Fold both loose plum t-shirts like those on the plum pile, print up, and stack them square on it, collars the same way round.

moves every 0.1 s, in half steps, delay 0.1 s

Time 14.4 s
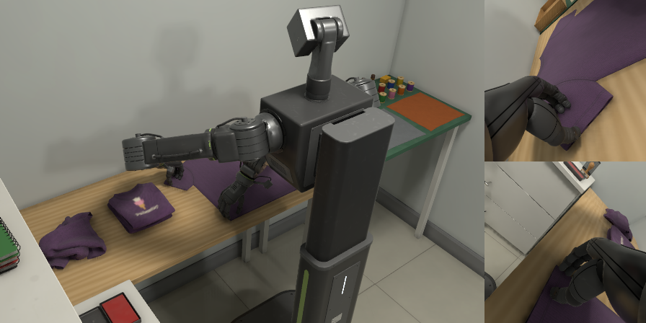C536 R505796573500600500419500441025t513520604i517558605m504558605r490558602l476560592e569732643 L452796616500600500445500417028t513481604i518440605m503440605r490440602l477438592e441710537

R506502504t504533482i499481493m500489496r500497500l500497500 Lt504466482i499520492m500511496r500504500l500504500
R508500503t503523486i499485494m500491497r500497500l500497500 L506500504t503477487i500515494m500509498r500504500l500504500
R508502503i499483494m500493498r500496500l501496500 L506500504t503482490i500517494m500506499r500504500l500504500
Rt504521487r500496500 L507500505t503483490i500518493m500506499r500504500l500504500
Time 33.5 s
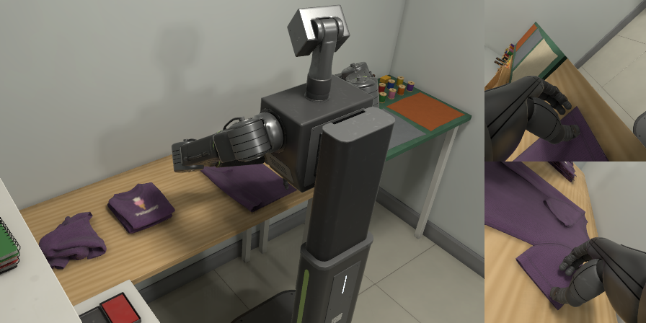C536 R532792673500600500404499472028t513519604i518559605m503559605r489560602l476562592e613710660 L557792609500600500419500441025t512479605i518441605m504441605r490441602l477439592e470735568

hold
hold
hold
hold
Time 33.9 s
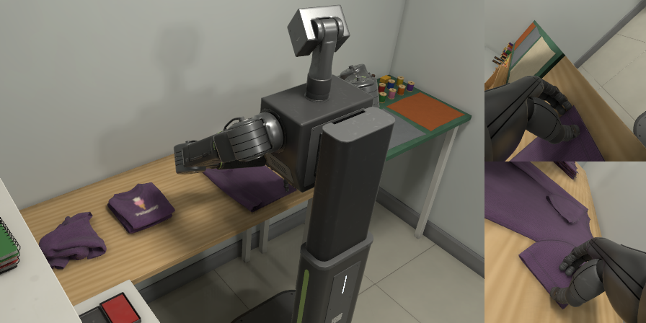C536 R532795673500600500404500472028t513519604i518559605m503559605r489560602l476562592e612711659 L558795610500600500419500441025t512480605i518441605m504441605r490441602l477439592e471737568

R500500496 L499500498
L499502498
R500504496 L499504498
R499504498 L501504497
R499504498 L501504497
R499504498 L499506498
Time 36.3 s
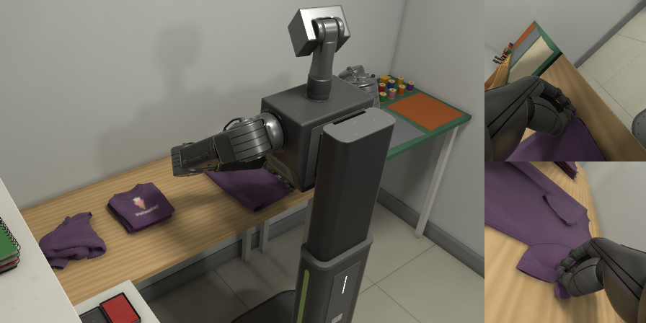C536 R530796672500600500404500472000t515543599i520549605m503545603r489546602l477547592e610712659 L555796607500600500419500441000t515457599i520451605m504452604r490454602l477452592e469737566

Rt504525483 L490504494r500502500
R496502497t504525482i497477489m501492496r500499500 Lt504476483i497522489
Rl500499500 Li496523489m501511495r500502500l500501500
R498504496t504526482r500499500 Li497523489
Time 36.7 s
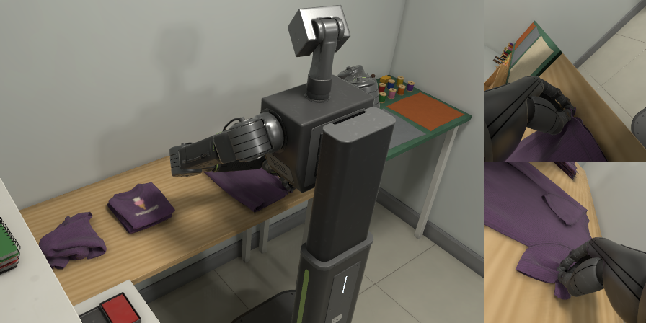C536 R529796672500600500404500472000t515543600i519549605m503545603r489543602l477545592e610712659 L554796607500600500419500441000t514456599i519450605m503452604r490455603l477454592e468736565

hold
R498502496 Lt504476483
Rt504526481i497476488m501491496r500499500l500499500 L497502499
hold
Li498524489
Rt504527481i497475488
Lt504475482l500501500
Rm502491496r500499500l501499500 Li498524488m499511495
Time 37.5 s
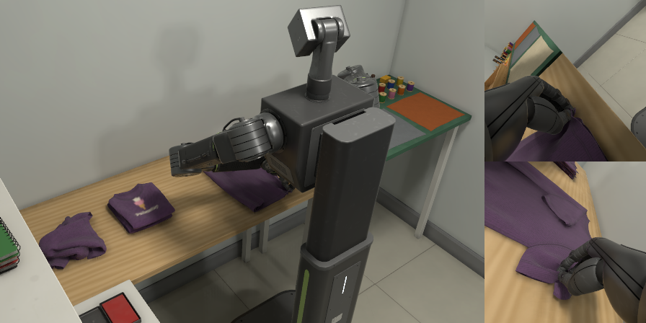C536 R529796672500600500404500472000t514543600i519549606m502544604r489542602l476543592e609712659 L554796607500600500419500441000t514456599i518450606m505453604r490457603l476455592e468736565

Rt504527480 Lr500501500
hold
Rt504528480i497475487m502490495
L499504498t505474482i498525488l501501500
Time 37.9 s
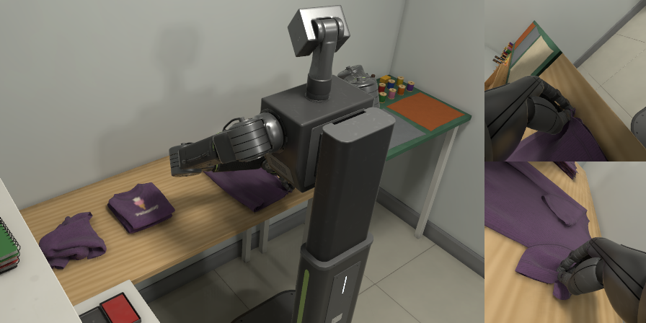C536 R529796672500600500404500472000t514543601i519549606m503544604r489541602l477543592e609712659 L554796607500600500419500441000t513456599i518450606m502454605r490457603l476456592e468736565

R501496497498498501500 L499502498
R498482496496496502500 L498496496
R496468495494492505500 L498492496t505474481m502511494r500501499
R494454492493490508500t503528479i496474487 L498488496
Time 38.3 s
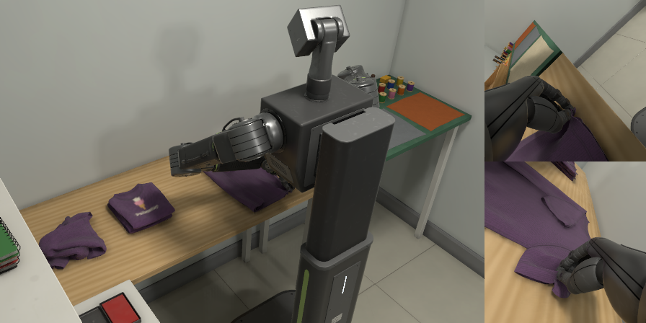C536 R529794672499600499404499471000t516543601i520550606m506545605r489541602l477542592e610712659 L554796607500600500419500441000t514456600i519450606m502454605r490457603l477457592e468736565

R490450489495488507500 L498484496
R487448486496488506500 L497484495501500497500
R480448483500486500500l500499500 L496484495503500496500i497526487
R473448477504486494500r500499500 L495486494504500494500
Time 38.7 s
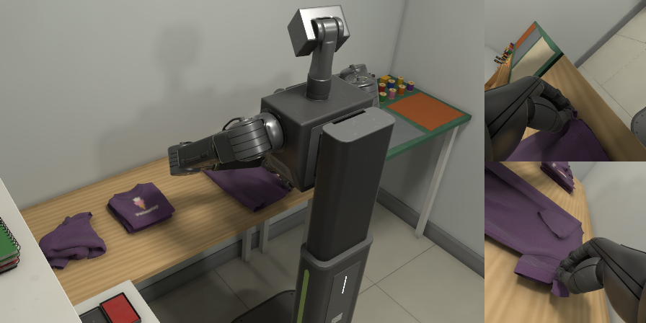C536 R527788671496600497406495466000t516543601i520550606m507545605r489541602l477542592e612711660 L554794607500600500419500441000t514456600i519450606m504454605r490458602l477457592e467736565

R466448472509484487500e465456515 L492486493505500493500
R460450468512484483500e448452516 L491488491505500493500
R457456466514484482500 L492488488506500490500
R455466462515484480500 L489490487508500489500
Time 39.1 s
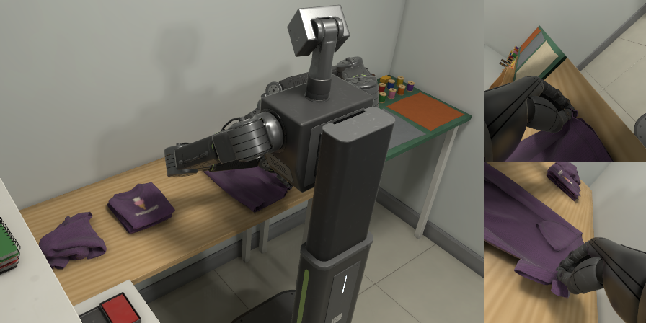C536 R522779667502600501410502457000t516543601i520550606m507545605r489540602l477541592e608705662 L553791606504600503419505441000t514456600i519450606m504454605r490458602l477457592e465735563

R450474457515484480500 L489492487509500487500
R445482456514484478500 L489494487511500486500
R442488455514484478500 L489496486511500486500
R440492454514484478500 L487496486511500486500
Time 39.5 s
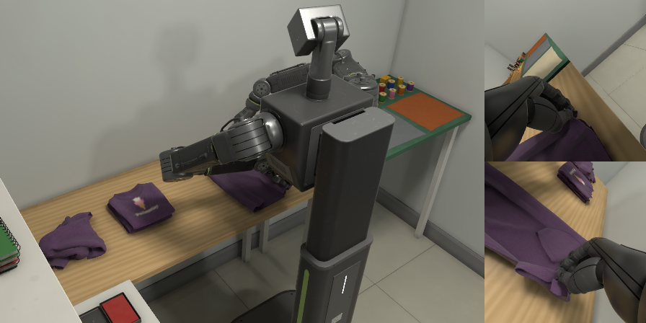C536 R515775661513599508415515450000t517543601i520550606m507545605r489540602l477541592e597700663 L551790604511599508420513442000t514456600i519450606m504454605r490458602l477457592e462735558

R441498453514484478500e402484486 L487498486511500486500
R444506454512486479500e396490479 L488502488509500487500
R448518457512486479500 L488506488508500489500
R451530459510486480500 L490506489508500489500
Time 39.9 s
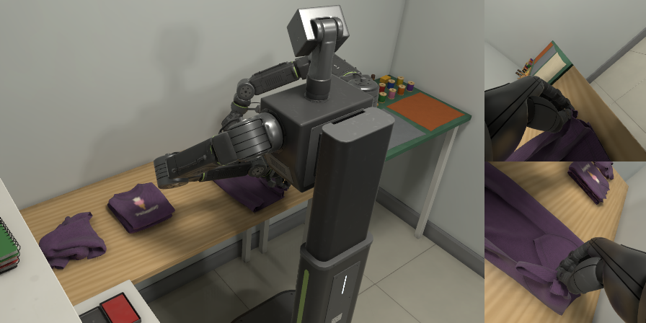C536 R507775655522596515421527445000t517543601i520550606m507545605r489540602l477541592e582697661 L550790603517598512421521442000t514455600i519450606m504454605r490458602l477457592e459736551

R453538463508486480500 L490510489508500489500
R457542466509486482500 L492510488508500489500
R460542468507486483500 L490510489506500490500
R465542470506488486500 L491510491507500492500
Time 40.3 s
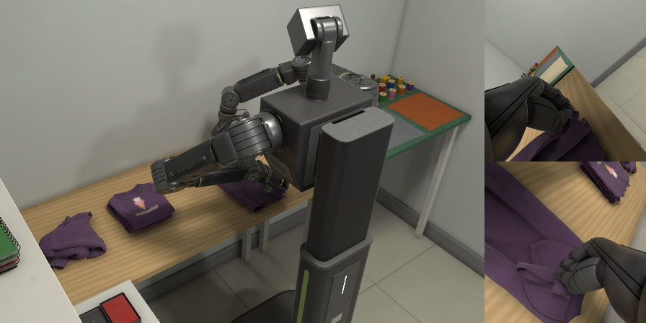C536 R498781649533592522430540441000t517543600i520550606m507544605r489540602l477541592e567700656 L548791601523596517423529444000t514455600i519449606m504454605r490458602l477457592e457737546

R469542473505488487500 L491510491505500493500
R473542476504490489500 L494510492505500493500
R476542478504490489500 L495510494505500493500
R480540481504492489500 L495510494505500493500
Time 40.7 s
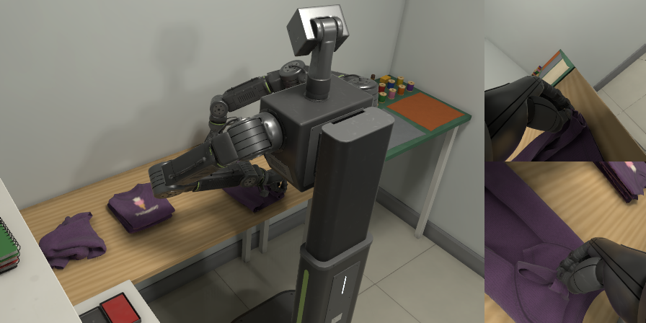C536 R493788646538589526437546438000t517544600i520550606m507544605r489540602l477541592e557705649 L546793600528594520424534445000t514455600i519449606m504454605r490458602l477457592e456737542

R484532486503492492500 L496508495
R490520489 L498506496
hold
R501504497
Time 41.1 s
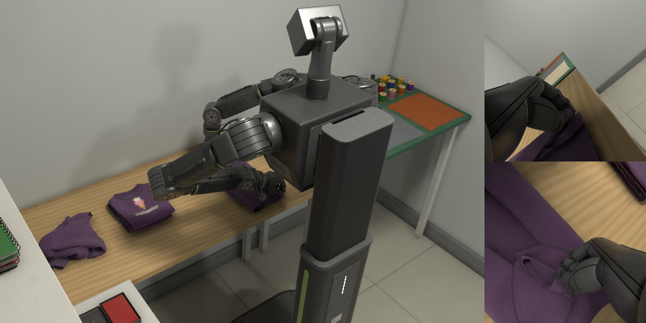C536 R491793644541586529441549436000t517544600i520550606m507544605r489540602l477541592e551710643 L546794600530593522425537445000t514455600i519449606m504454605r490458602l477457592e456738540

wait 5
R503498501 L503500501
hold
hold
hold
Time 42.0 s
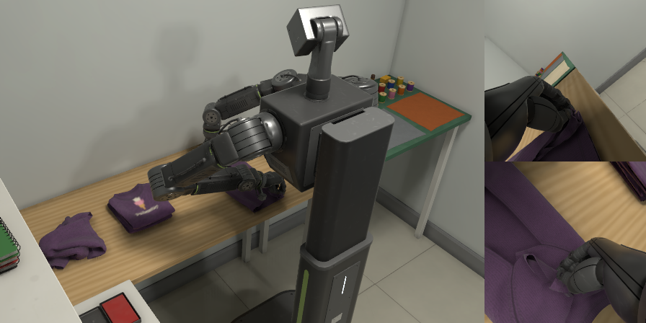C536 R491794644541586529442549436000t517544600i520550606m507544605r489540602l477541592e550711642 L546794600530593522425537445000t514455600i519449606m504454605r490458602l477457592e456738540

Ri496473486
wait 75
R504498500498500505500t502526481i496475487 L504498498499500503500t504476482i497525487
R504498500494502510500t500516490i497481491m497493496r500503500l499503500 L504498498496500506500t502486492i498519492m500507497r500498501l499498500
R504496500490502516500t497497501i498492497m497501499r500508500l499505500 L503498501494500510500t499504501i498507497m500500499r500493501l500495500
R504496498488504517500t496487504i498498499m498503501l500507500e527498523 L502498499492500511500t497515504i497502499m500497500r500492500l500494500
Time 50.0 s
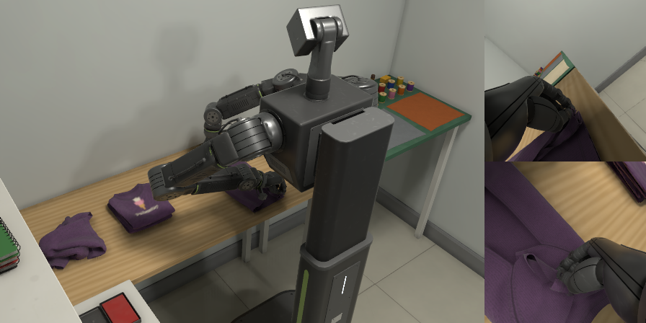C536 R491793644539588528440548435000t517544600i520550606m506544605r489540602l477542592e551711643 L546794600529593521424536445000t515455600i520450606m504454605r490458602l477456592e456738541

R501494497487502520500t496481504i499501499m499509501r500510500l500509500 L502496499490500512500t497520505i494496499m500493500r500491500l500491500
R498494496487504520500t496484504i499499498m500506501r500504500l500505500 L501496497491500513500t498518505i497499499m500497500r500496500l500495500
R498494496486504522500t498487501i499505499m500508500r500507500l500507500 L498496496491500513500t499519502i499493500m500493500r500493500l500494500
R496496495486504522500t500497500i500502500m500502500r500502500l500504500 L496498495491500513500t500513501i500497500m500498500r500497500
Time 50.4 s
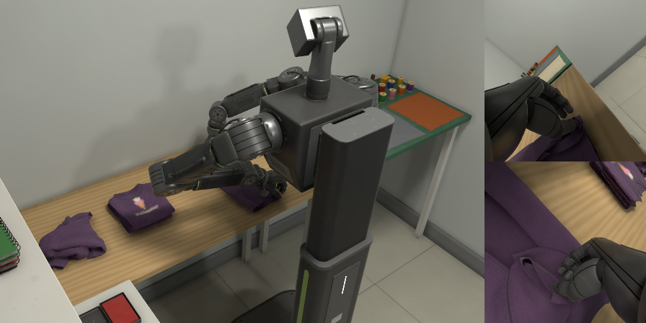C536 R490793643530593521435536433011t512527605i518550605m503551605r489550602l476551592e556711647 L545794600522596516422528443011t512472604i517449605m504448605r490449602l477448592e456737544

R491496491486504522500t501498500i500504501m500503500r500504500l500505500 L492500493491500513500t500513500i500496500m500496500r500496500l500495500
R483498484487506520500 L488500488491500513500t500510500r500498500
R471498476487508520500i500502500 L478500482490500512500t500507500m500499500
R460498468487510520500 L468500476492500511500t500504500
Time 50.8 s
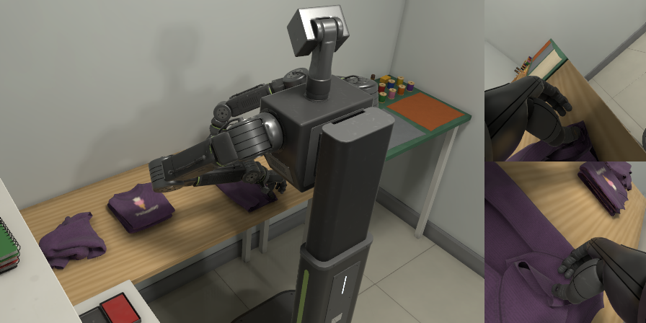C536 R488793642519597514429523433018t513524605i518554606m503554605r489554602l476556592e561712649 L544794599515598512421519442026t512483604i517445605m504444605r489444602l477443592e456735546

R451498464487510520500 L459498471492500511500t501501500
R449498460489510519500 L454500469492500511500t501499500
R455498462489510519500 L456500468492500511500t501497501
R464496467489510519500t500499500i500502500m500502500r500502500l501502500e492514488 L456498470492498511500t501499500
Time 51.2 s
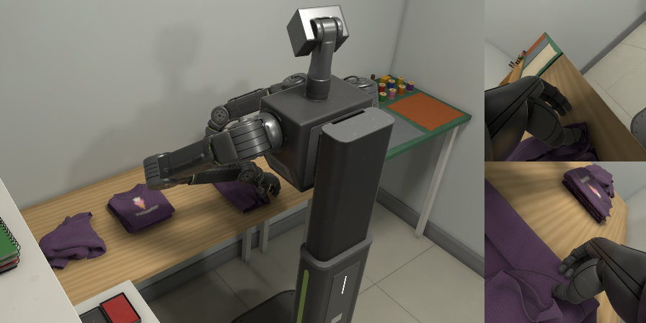C536 R480793636510599507424512436018t513524605i518555605m503555605r489555602l476556592e560716647 L537794594510599507420512441027t513484604i517445605m504444605r489444602l477442592e452732544

R474492470492512515500 L464492473494492510500t501490498i500504499m500502499r500505500l500505500
R486484476494512510500t500498500i500502500m500502500r500503500l500503500 L468486476493484508500t500499500i500496500m500496500r500496500l500496500
R494474478496512506500t500497500i500502500m500502500 L473478477495478507500
R499464480497512504500i500502500m500502500r500502500l500502500 L477470480494474505500t499505501i501493501m500494501r500493500l500493500e489492463
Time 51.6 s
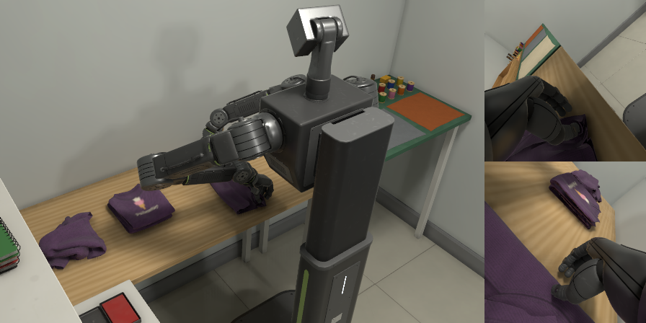C536 R475792632503600502420503440021t513523605i518557605m503557605r489557602l477559592e559717646 L531792590505600504422506437022t513478604i517444605m504444605r489444602l477443592e449728540

R504456480499512503500t500497500i500503500m500503500r500502500l500502500 L480464481495474504500r500496500l500496500e489490468
R507452483499510503500i500502500r500502500l500502500 L482460482495476504500t500503500i500497500m500497500r500497500l500497500e489488472
R510450484497510504500t500497500i500502500m500502500r500503500l500503500 L484458486495478504500i500498500r500497500l500497500
R511452486497508504500t500498500 L487458486495480504500m500498500r500498500
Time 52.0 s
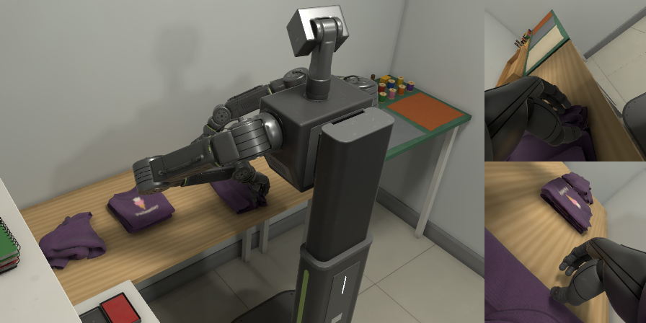C536 R475786629501600501416502445027t513520605i518559605m503559605r489559602l477561592e561712649 L527788587502600502431503428031t513482605i518439605m504439605r489439602l477437592e447727534

R509464491m500501500 L493470490t500501500
R508480494498504501500 L497482495499492503500
hold
hold
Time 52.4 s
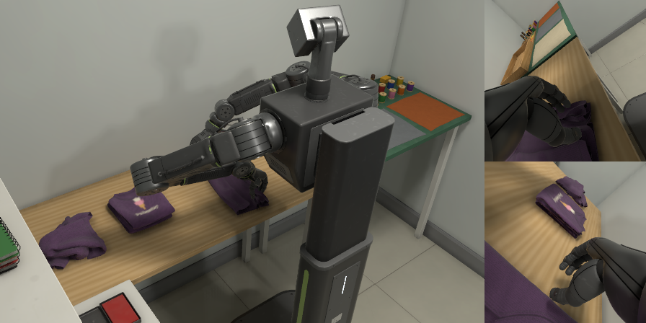C536 R476780627500600500415500448030t513518605i518560605m503560605r489561602l477563592e563707652 L525783586500600500437500422033t513484604i518438605m504437605r489437602l477435592e446726531

R502498499
hold
R506496499 L501500497
R533488504500504500500 L493500495500498500500
R563478511502506499500 L483500493
R592472515502510499500e570448544 L474498488500496500500
